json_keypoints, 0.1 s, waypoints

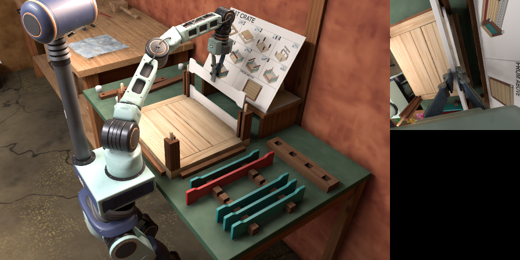R 595 205 247, -12 1 -99, 99 -1 -12, 10. Base. Camera -308 -958 1001, 46 67 -58, 83 -56 0
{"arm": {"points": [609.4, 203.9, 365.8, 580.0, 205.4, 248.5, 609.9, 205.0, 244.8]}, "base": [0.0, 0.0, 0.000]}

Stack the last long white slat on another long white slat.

{"arm": {"points": [609.7, 203.1, 357.4, 585.2, 204.7, 239.5, 605.4, 204.4, 237.1]}, "base": [-0.8, -0.3, 0.000]}
